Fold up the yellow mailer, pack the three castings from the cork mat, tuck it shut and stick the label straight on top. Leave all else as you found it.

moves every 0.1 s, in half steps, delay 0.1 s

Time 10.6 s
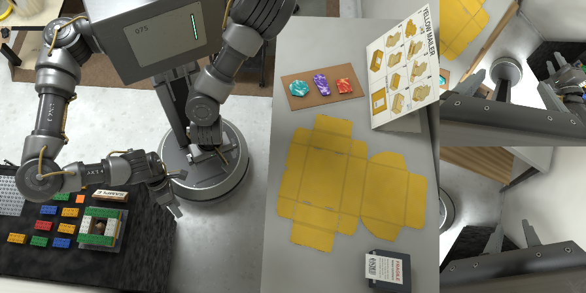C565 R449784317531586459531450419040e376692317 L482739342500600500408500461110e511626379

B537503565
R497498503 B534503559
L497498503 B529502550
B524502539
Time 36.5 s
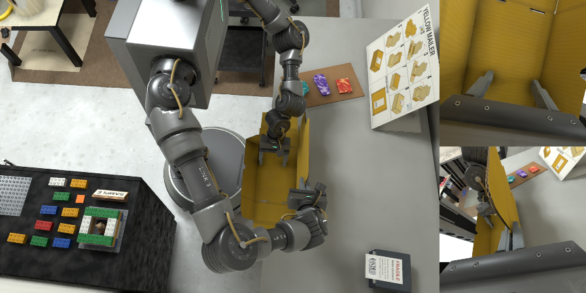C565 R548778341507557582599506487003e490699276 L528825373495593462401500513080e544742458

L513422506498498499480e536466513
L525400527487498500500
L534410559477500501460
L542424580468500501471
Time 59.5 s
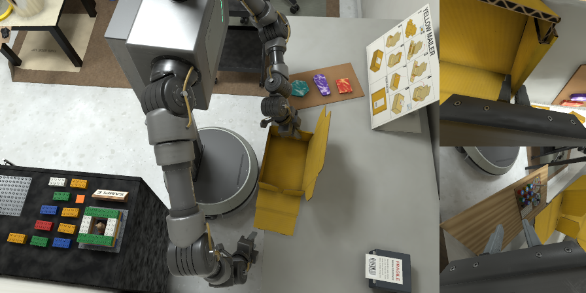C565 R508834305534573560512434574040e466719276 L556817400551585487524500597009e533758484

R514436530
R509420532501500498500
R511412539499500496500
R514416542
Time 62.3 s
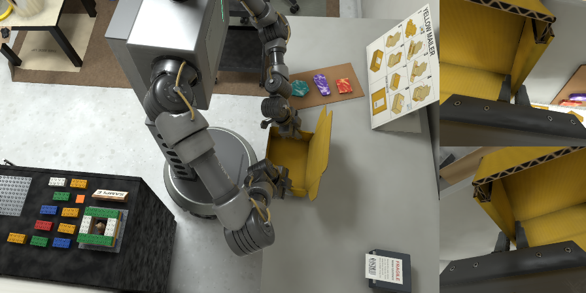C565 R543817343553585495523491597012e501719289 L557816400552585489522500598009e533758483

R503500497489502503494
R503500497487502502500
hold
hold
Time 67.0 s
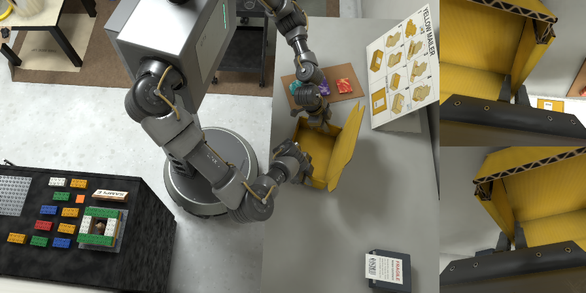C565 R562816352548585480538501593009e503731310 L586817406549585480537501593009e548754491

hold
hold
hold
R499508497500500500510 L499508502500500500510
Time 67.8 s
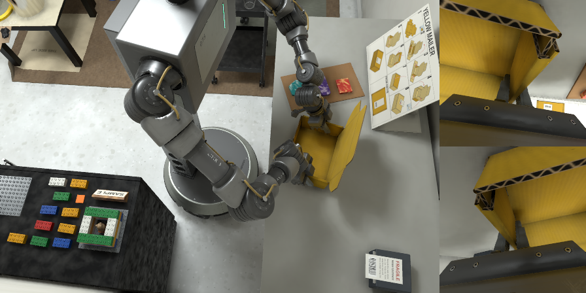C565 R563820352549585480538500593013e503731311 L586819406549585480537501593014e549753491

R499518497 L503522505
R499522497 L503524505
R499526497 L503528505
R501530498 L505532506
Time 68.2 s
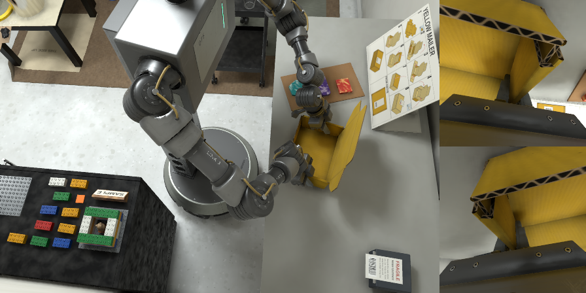C565 R563821352547586481538500593013e503732311 L586821406547586480537501593013e549753490

R501532496 L505534504
hold
L507532504
hold
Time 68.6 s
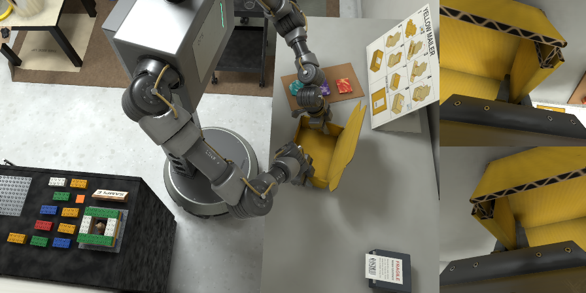C565 R563822353545588482538499593013e504732312 L586821406546587480536503593013e548754489

R504526495
hold
R504528495 L505534504
R504532495 L505538504
R504534495 L505540504
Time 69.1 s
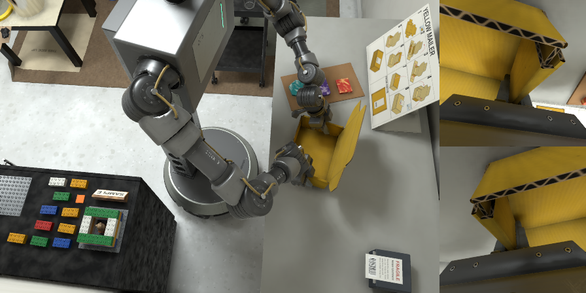C565 R563822353544588482538499593013e504732312 L586821406546587479536503593013e548755490

R504534495
hold
hold
R509508497499500502500 L509508497499500502500
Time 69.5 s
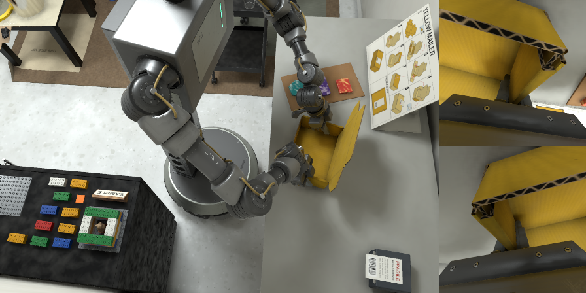C565 R563822353544588483538498592013e504732312 L586822406546586479535504594013e547755490

L509506497
hold
R505504497497500491500
hold
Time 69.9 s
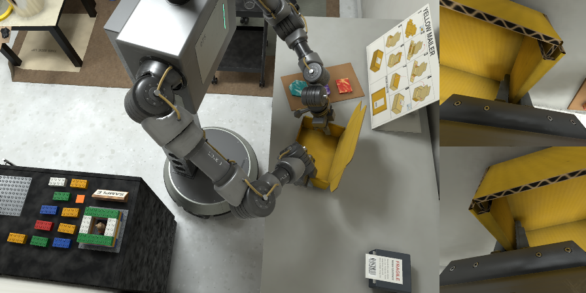C565 R564823353541590484538499592013e504732312 L587822406541589479535505593013e547756489

hold
R501510498 L502510501
R501516498 L502516501
hold
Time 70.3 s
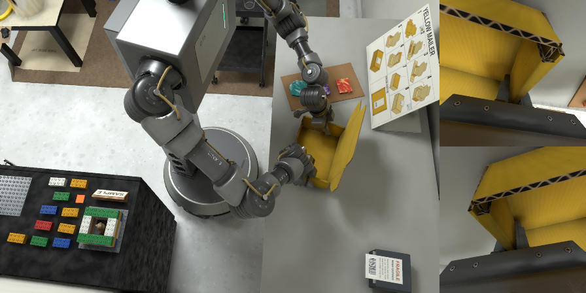C565 R564822353542589484538498592013e504732312 L587822406543588479535505594013e547755489

hold
R501488498 L500490500500500494500
R501462498497500495517 L500464500500500494517
R504452499 L504452495
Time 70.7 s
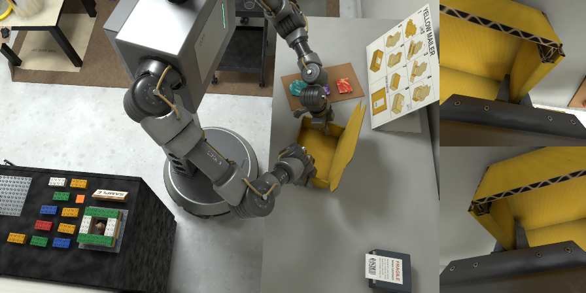C565 R563822353541590484538498592013e504732312 L587821406542588480535505594013e547755489

R501456504499500496517 L501454496497498495519
R499450504 L497446497
R499432502 L499430497501500498504e467520483
R502422501 L501422498e449534463
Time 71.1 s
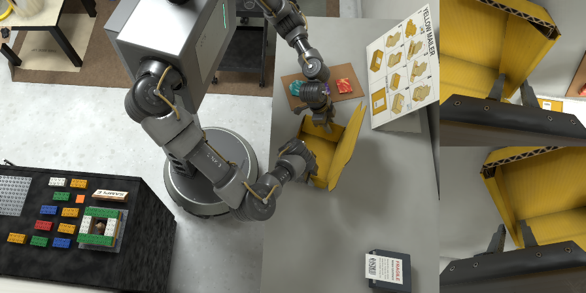C565 R564812353544588484538498592031e504729310 L587812405545587479534505594032e546756490

R502424501 L501424498
R500452500 L501452503
R501478498497500501503
hold
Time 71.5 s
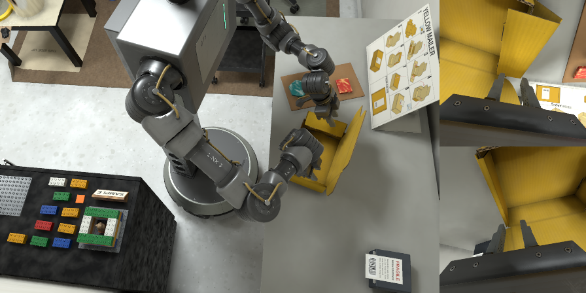C565 R564798353544588484538498592031e507724308 L587798405545587479535505594034e535763481

L500502500
hold
hold
hold
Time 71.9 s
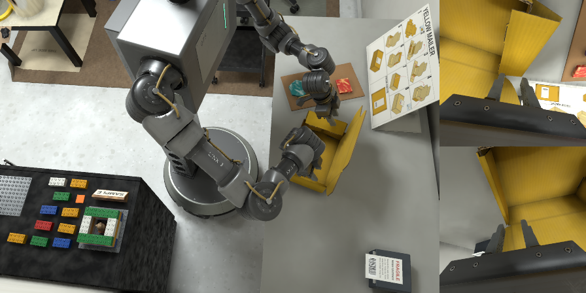C565 R564798353544588483538499592034e508724309 L587798406545587479535504594034e535763480

hold
R499502502
R499502504 L499500502
hold
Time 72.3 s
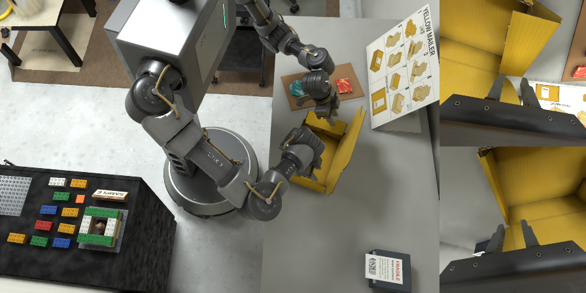C565 R564798353544588483538499592034e508724309 L587797405545587480535504594034e535763480

R497500501 L497500501
hold
hold
hold
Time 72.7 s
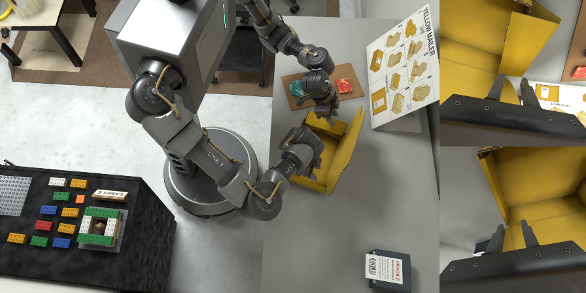C565 R564798353544588483538499592034e508724309 L587797406545587480535504594034e534763480

Le510494503
Le527486502
Le542476501
Le550472501
Le555466505
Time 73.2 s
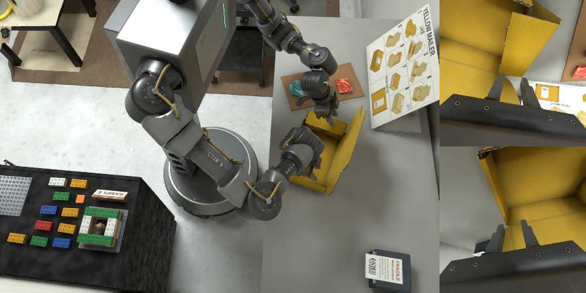C565 R564798353544588483538499592034e507724309 L586797406546587479535504594034e541759481

Le561460507
L500500500e565452508
Le565448508
Le565444508
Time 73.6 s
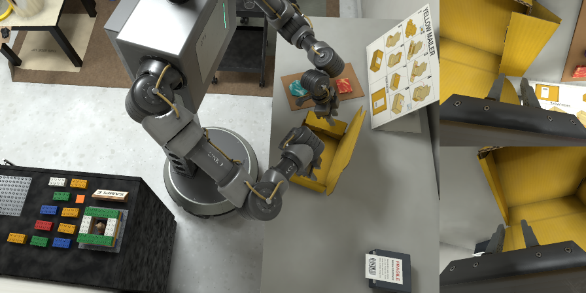C565 R564798353544588483538499592034e507724309 L587797406546587479535504594034e550752482

Le563440505
Le573426500
Le595398498
Le587394492
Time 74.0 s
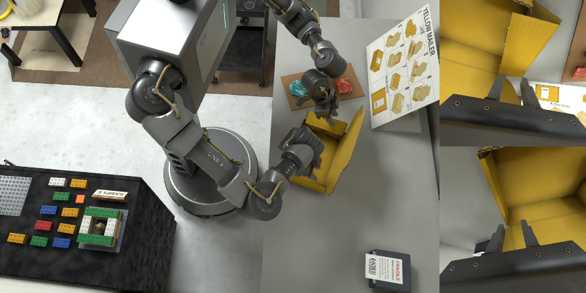C565 R564798353544588483538499592034e507724309 L586798405545587479535505594034e559745482

Le555422486
Le548424480
Le543424476
Le539424470
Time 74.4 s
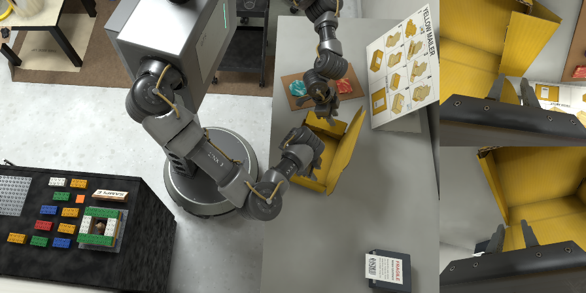C565 R564798353544588483538499592034e507724309 L587798406546587479535504594034e573726480

L500500500e526444477
Le512474489
hold
hold
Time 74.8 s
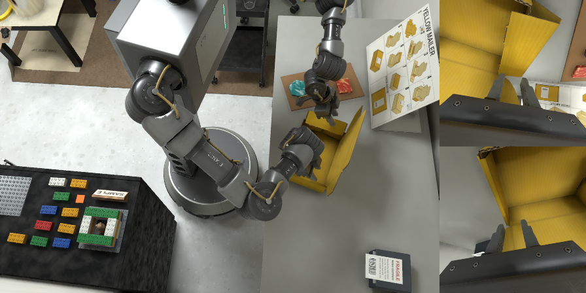C565 R564798353544588483538499592034e507724309 L587798406546587479535504594034e578715475

R500518481496504492500 L495498515483508514514
R501538465493510487500 L492496527466516527527
R499556468493508489500 L494494540456522534500
R501558490497504495497 L492494537453524536535
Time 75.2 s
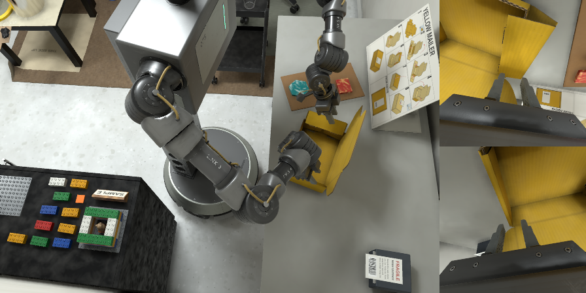C565 R564802349546586480541499591034e505726308 L586798408536588469538516591035e579715488

R498564499 L495502542452524533500
R499562497500500500481 L494514538454522532508
R499542497 L495528522466518523500
R500520500500498500482 L496538499479510514500
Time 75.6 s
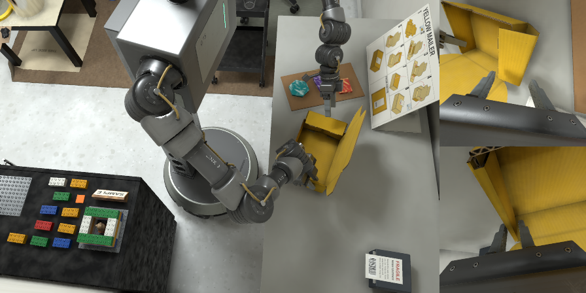C565 R564814348548585478543500590018e502730308 L584798416509579439543552574072e573716514

R500506500 L497546476489504507500
R500506500 L496548465497502501497
L492532458506500495500
R498506499500500500500 L489514457514496490490e514506450
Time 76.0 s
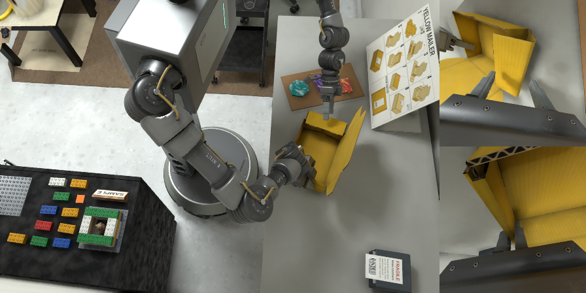C565 R564816348548585478542500591009e502730309 L584807413501573432543562566072e570722512

L488500452527490479500
L491502455541488471482
L493508456549486465500
L500514460552484462477
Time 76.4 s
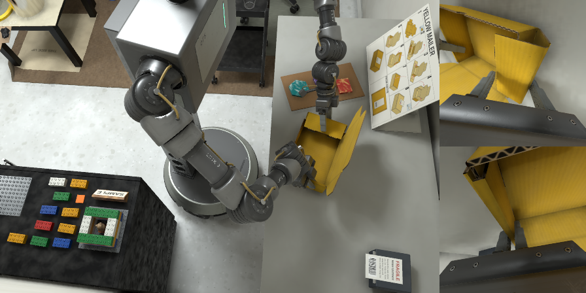C565 R564816348548585478542500591009e502730309 L581809404514583445545544578072e573723499

L513522473545486464500
L524528484533490468494
L529536494519492472500
L525538493507494477492
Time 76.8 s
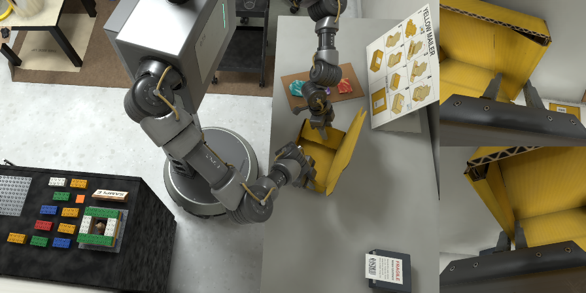C565 R564816348548585478543500590009e502730309 L583813399538588473544508589044e574725475

L521526498
L515512500499500496490
L512500508500500500490
R501506504 L508498509498500499490
